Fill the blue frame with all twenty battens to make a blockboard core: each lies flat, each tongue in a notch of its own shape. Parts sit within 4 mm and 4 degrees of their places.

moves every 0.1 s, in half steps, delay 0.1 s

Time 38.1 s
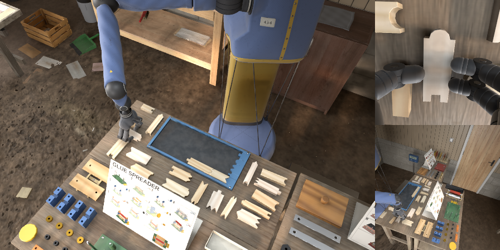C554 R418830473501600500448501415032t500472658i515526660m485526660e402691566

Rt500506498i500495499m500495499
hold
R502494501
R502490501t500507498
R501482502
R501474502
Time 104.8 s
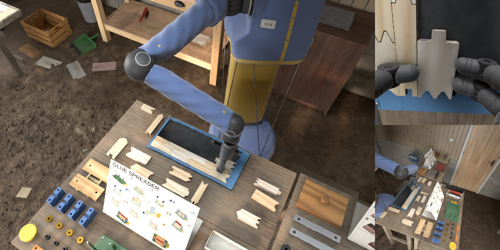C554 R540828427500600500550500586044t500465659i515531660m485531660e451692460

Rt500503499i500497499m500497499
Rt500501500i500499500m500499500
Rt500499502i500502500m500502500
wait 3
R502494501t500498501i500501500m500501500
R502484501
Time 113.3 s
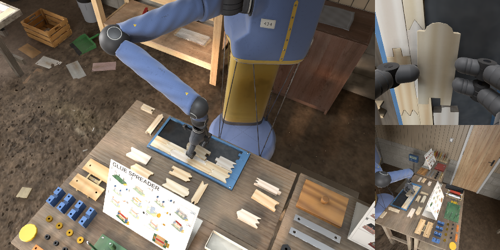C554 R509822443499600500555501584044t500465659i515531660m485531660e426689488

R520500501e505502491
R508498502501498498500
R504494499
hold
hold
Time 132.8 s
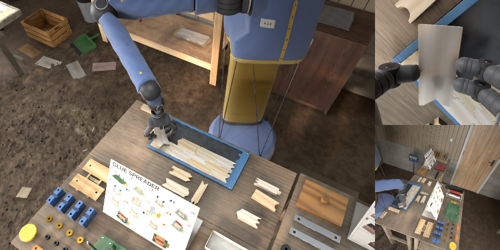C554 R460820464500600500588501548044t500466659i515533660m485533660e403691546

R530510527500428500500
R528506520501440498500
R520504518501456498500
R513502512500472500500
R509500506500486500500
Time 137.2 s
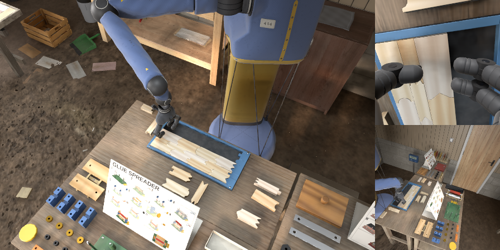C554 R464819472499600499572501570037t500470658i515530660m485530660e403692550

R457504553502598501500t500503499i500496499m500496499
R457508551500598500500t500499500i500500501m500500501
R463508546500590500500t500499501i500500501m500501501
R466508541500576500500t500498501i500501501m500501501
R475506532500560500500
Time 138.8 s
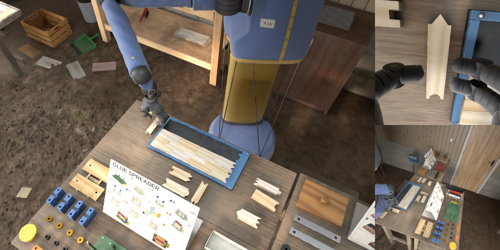C554 R447824491500600500587500451035t500471659i515528660m485528660e402692577

R503522503
R502520501
R501514502
R501508502
R501502502
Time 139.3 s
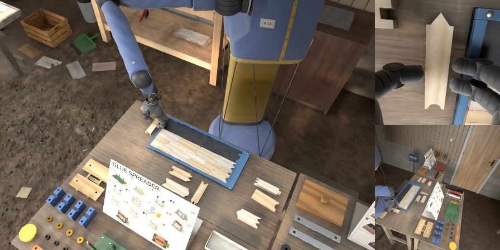C554 R447830491500600500587500451035t500471659i515528660m485528660e402693575

hold
hold
Rt500505500i500496500m500496500
Rt500506500i500495500m500495500
Ri500495500m500495500
Rt500503500i500495500m500495500
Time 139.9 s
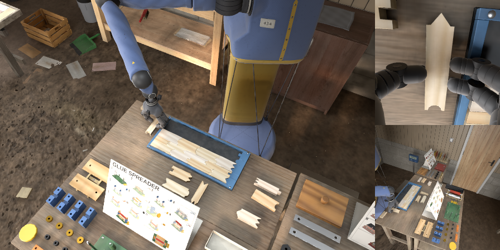C554 R447830491500600500587500451026t500475659i515524661m485524661e402693575

Rt500498499i500499499m500499499
Rt500501498i500497498m500498498
Rt500504497i500496498m500497498
Rt500505498m500496499
Rt500506498i500495499m500495499
Ri500495498
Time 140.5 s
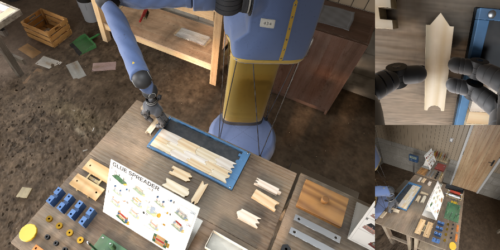C554 R447830491500600500587500451026t500474658i515523660m485523660e402693575

Rt500507498m500494498
R504492501t500507497
R504486501
R501478502
R502472501
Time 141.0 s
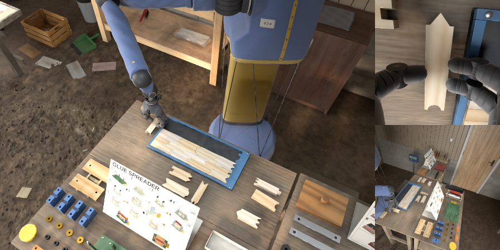C554 R447828491500600500587500451025t500475659i515523660m485523660e402692576

R509468498500498500500
R519466493502492501500
R543468479502480501500
R570472463500466500500
R594478451500454500500
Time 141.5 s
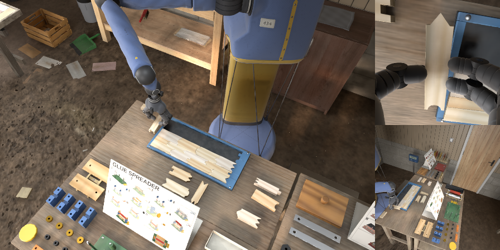C554 R454820487500600500592500462026t500475659i515523660m485523660e402692573

R611484443500448500500
R614490440500444500500e516502355
R614494440500444500500
R614496440500446500500
R615498444500446500500
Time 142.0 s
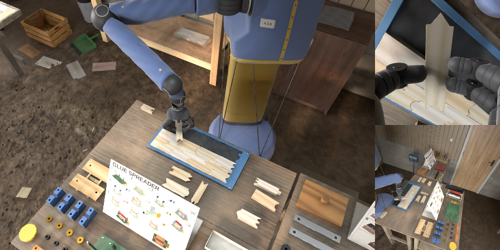C554 R484818470499600500599501512025t500475659i515523660m485523660e405693536

R613498442500444500500e551504358
R614502440501444498500e560504363
R611504441501446498500e566504373
R611508443498446499500e575508377
R604510445498450499500
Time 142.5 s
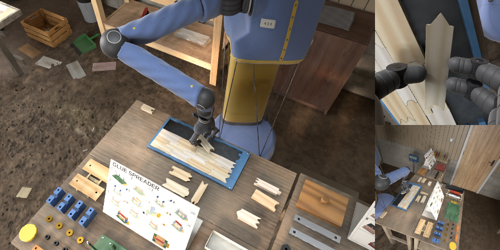C554 R518820452499600500576501565025t500475659i515523660m485523660e426695487

R596510451501454498500
R574506462499464498500
R557504472498474499500
R535502485498482499500e526500472
R519500493
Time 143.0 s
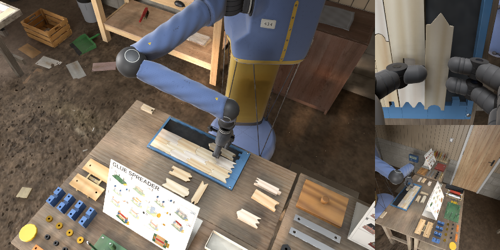C554 R537822442499600500551500586025t500475659i515523660m485523660e442697468

R507496498500498500500
hold
R502498501498500499500
hold
hold
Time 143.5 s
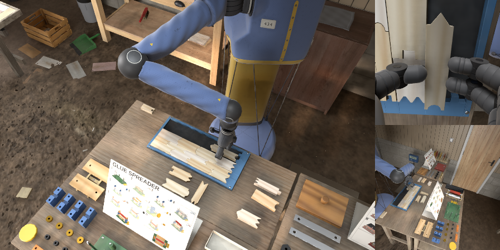C554 R538822441500600499550501587025t500475659i515523660m485523660e442697468

R501498502
R503502503
R503508503
R501514502
R501518502
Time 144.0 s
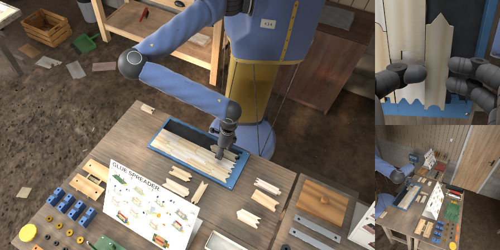C554 R538825441500600500550501587025t500475659i515523660m485523660e443698468

R504516501
R507510498
R510504494
R510500492
R509498496
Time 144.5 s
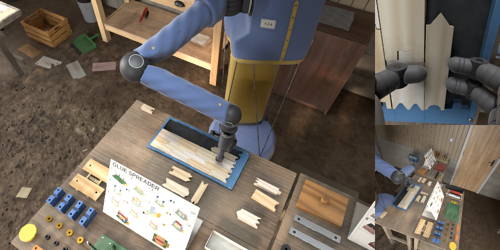C554 R539828440500600500550501586025t500475659i515523660m485523660e444701466

R506496500
hold
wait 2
Rt500503498i500498499m500497499
Rt500499500i500501500m500501500
Rt500498500i500502500m500502500
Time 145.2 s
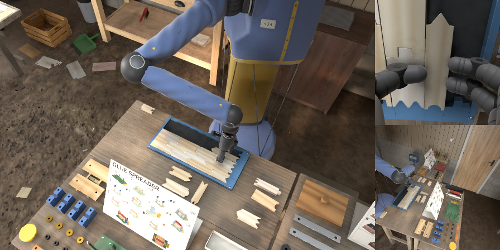C554 R540828439500600499550501587026t500475659i515523660m485523661e445701466

Rt500497500i500503500m500503500
Rt500496500i500505500m500505500
hold
Rt500499500i500502500
hold
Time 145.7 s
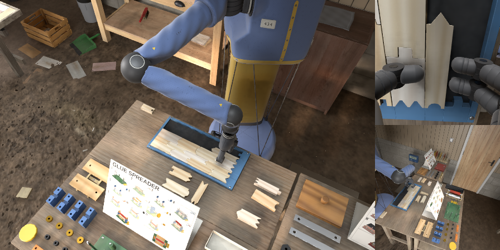C554 R540828439500600499550501587035t500471659i515528660m485528661e445701466

R502492501
R502484501
R500474500500496500500
R495464495500492500500
R485464477500478500500
R472472457500460500500e489474511
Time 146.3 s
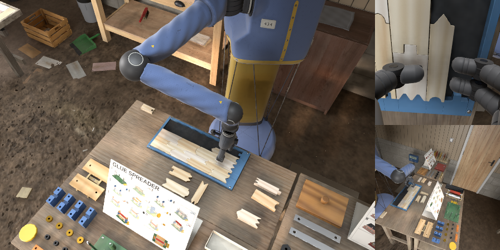C554 R539822438500600499545501589035t500471659i515528660m485528661e443696467

R460482440500446500500e489474511
R454492432500436500500e489480511
R453496429500432500500e497476503
R451498427500430500500e501468498
R450500424498430501500e503476497
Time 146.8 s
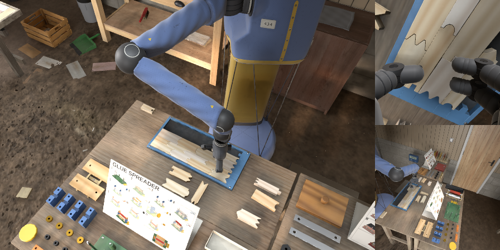C554 R527819420500600500489500599035t500471659i515528660m485528661e442688468

R451504427498430501500
R450504424498430499500
R450504424498432499500
R452508433498436501500e517486484
R461506444498444501500e517488484
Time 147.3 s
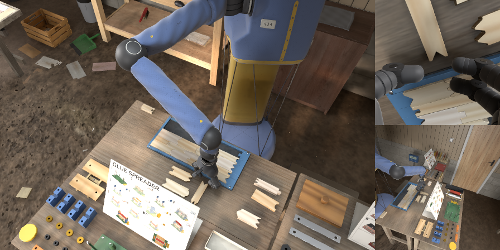C554 R513821400501600500435500576035t500471659i515528660m485528661e443685467

R474502458498458499500
R484502475498474499500
R491498487498486501500
R497498497
hold
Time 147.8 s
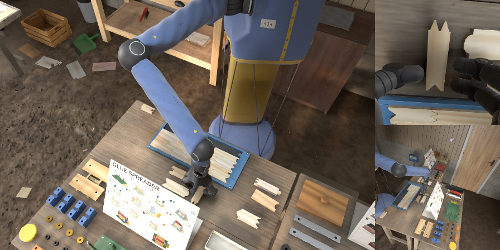C554 R506823389500600500412500548035t500471659i515528660m485528661e446683464

hold
hold
hold
R502504501500502500500
R502512501500504500500
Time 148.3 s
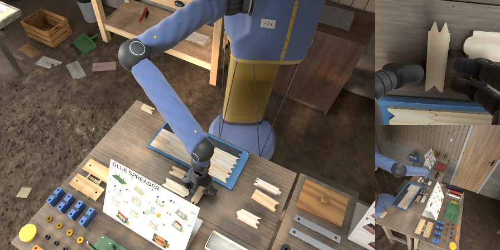C554 R506823389500600500413500549035t500471659i515528660m485528661e447684464

R502518501500504500500
R502522501
R504520501
R504516501
R501508502
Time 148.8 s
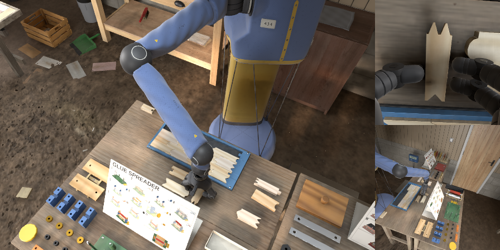C554 R506829389500600500413500550035t500471659i515528660m485528661e448687462

R501502502
hold
hold
Rt500505500i500495500m500495500
Rt500506500
Ri500495500m500494500
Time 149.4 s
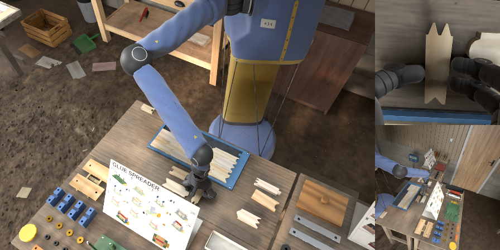C554 R506830389500600500413500550028t500474659i515524660m485525661e448688462

Rt500503500i500495500m500494500
Rt500498499i500499499m500499499
Rt500501498i500498498m500498498
Rt500504497i500497497m500497497
Rt500506497i500496498m500496498
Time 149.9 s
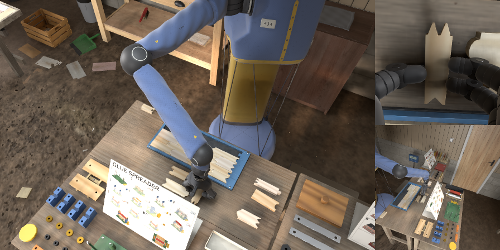C554 R506830389500600500413500550026t500474658i515523660m485523660e448688462

hold
Ri500495499m500495499
hold
R501492502t500506497
R501486502
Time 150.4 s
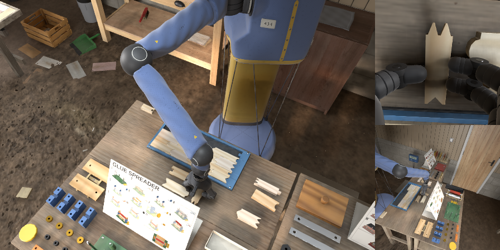C554 R506830389500600500413500550026t500474658i515522660m485522661e448688462

R502478501
R503472503500502500500
R504468509500506500500
R503466519500512500500
R504466545500528500500e477486523
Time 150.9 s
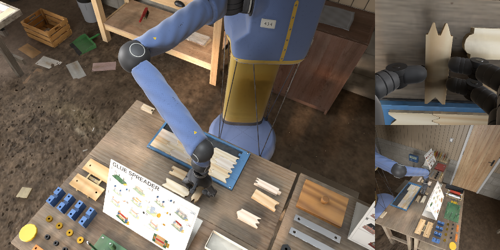C554 R506824390500600499415501553026t500475658i515523661m485523661e446685464

R508468571500546500500e462500540
R510476594502562501500e449522552
R509486612502574501500e447528558
R510492615502578501500e452520555
R513504620502578501500e457522553
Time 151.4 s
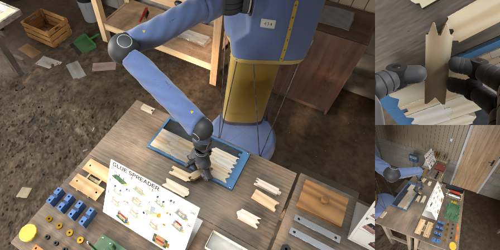C554 R508818413500600499455501589026t500475658i515523661m485523661e434686476

R513508622502578501500e461524552
R513508620502580501500e461522552
R511512613502574499500e468524549
R509512598502564499500e474522543
R508510577502552501500e482514528
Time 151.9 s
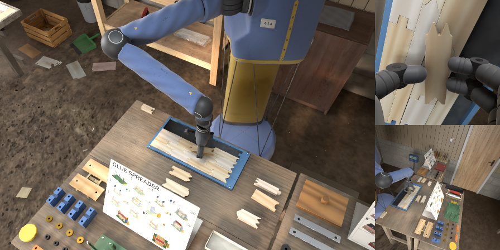C554 R511821448500600499532501595026t500475658i515523661m485523661e423693492

R508506554502536501500
R506500533502520501500
R504500518502510501500
R500498506t500506498i500494497m500494497
hold
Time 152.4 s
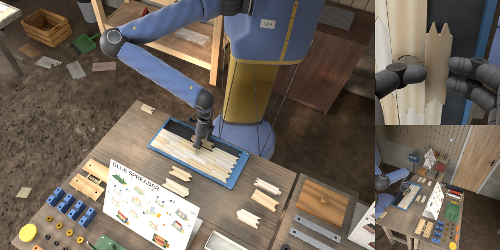C554 R512822456499600499550501587026t500474658i515522660m485522661e421694495

hold
hold
R503500503
R503504503
R501512502
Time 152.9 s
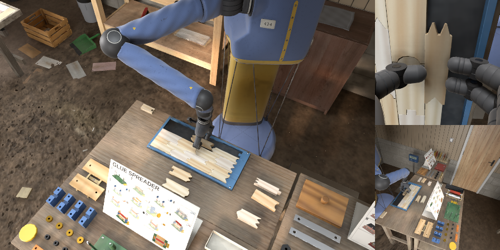C554 R512823456499600500550501587025t500474659i515522660m485522660e421694495

R501518502
R503516503
R506512500
R509506496
R512502493
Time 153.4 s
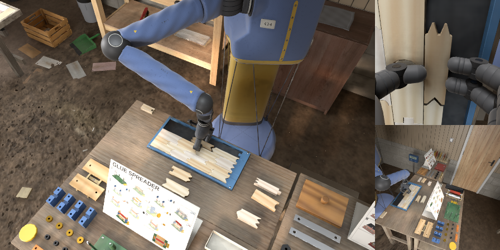C554 R512828456499600500550501587025t500474659i515522660m485522660e423697493

R510498494
R507498498
hold
hold
hold
Rt500504498i500498499m500498499
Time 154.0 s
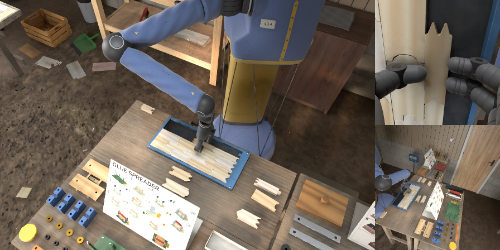C554 R513828454499600500550501587025t500474659i515522660m485522660e424697492

Rt500500499i500499500m500499500
Rt500498500i500502500m500502500
Rt500497500i500503500m500503500
Rt500496500i500506500m500506500
Rt500498500
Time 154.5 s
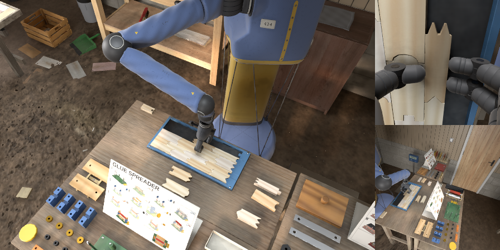C554 R513828454499600500550501587031t500471659i515525660m485525660e424697492

hold
Ri500501500m500501500
R502492501
R502484501
R504474501500498500500
R509464498500494500500
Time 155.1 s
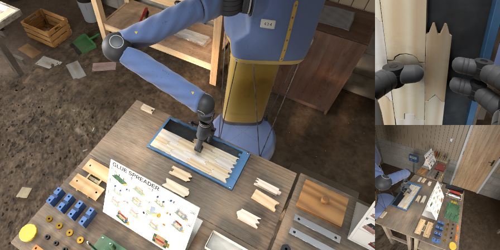C554 R513826454499600500550500587035t500470659i515528660m485528660e423696492

R520464487500478500500e508480486
R538470473500458500500e525478461
R555480459500438500500
R567490450500422500500
R572498447500414500500
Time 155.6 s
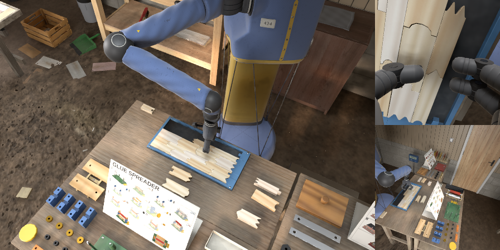C554 R523819447500600500513500599035t500470659i515528660m485528660e432692479

R577496444500410500500e564492424
R577496444500410500500
R578496442498408499500e569490430
R576496442498408499500e569486436
R575496444498410499500e572488441
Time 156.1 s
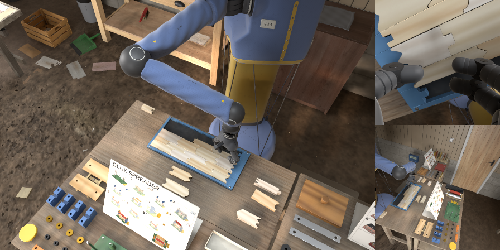C554 R544819431500600500432500573035t500470659i515528660m485528660e453689458

R577498444500410500500e573490443
R577498444500408500500e577492446
R576498442499408498500e573486453
R576500442499410498500e579486455
R577504444498410499500e582490456
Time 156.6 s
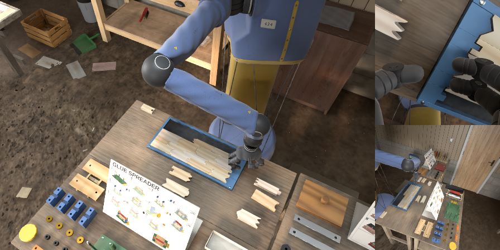C554 R565819414500600500400500494035t500470659i515528660m485528660e476685442

R575504444498410499500e586488459
R570508448498414499500e582488464
R562508455498426499500
R552506462499440498500
R538504473501456498500
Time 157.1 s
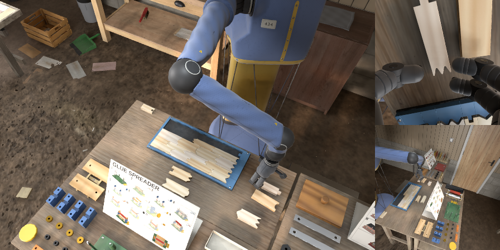C554 R582822400500600500430500428035t500470659i515528660m485528660e495681434

R525500486498472499500
R514498493498486499500
R505498497498494499500
hold
R501498502
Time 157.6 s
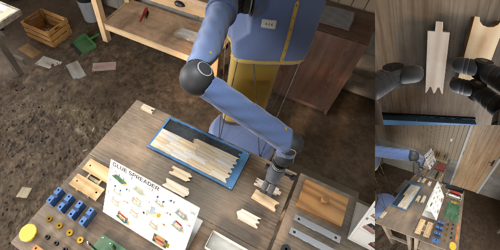C554 R588822396500600500450500413035t500470659i515528660m485528660e502680432

hold
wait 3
R499498502
hold
R501498502
hold
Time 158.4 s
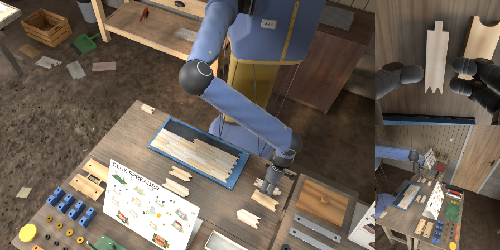C554 R588823396500600500450500413035t500470659i515528660m485528660e502680432

hold
R503504505500502500500
R503514505
R501520502500502500500
R501522502
R501522502
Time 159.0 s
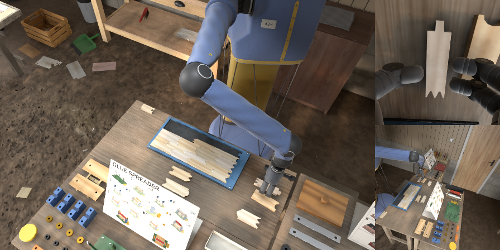C554 R588826396500600500449500414035t500470659i515528660m485528660e502683432

R501518502
R501510502
hold
R504498501
hold
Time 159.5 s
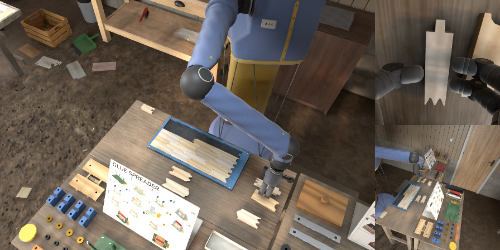C554 R588830396500600500449500414035t500470659i515528660m485528660e503686431

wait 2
Rt500506500i500495500m500495500
hold
Ri500495500m500495500
Rt500503500i500495500m500495500
Rt500499499i500499499m500499499
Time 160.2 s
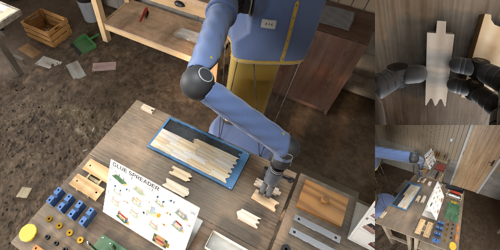C554 R588830396501600500449500414026t500475659i515524660m485524661e503686431

R501498502t500501498i500498498m500497498
Rt500504497i500496498m500496498
Rt500505497
Rt500506497i500495498m500495498
Ri500495498
R501494502t500506497
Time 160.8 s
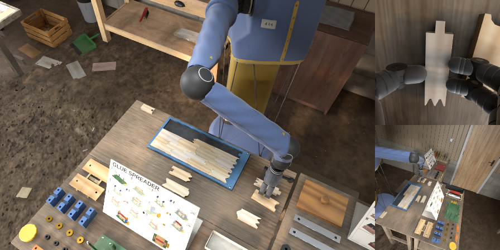C554 R588830396501600500449500414026t500475658i515523660m485523660e503686431

R501490502
R502484501
R502476501
R499470504500504500500
R494466509500508500500
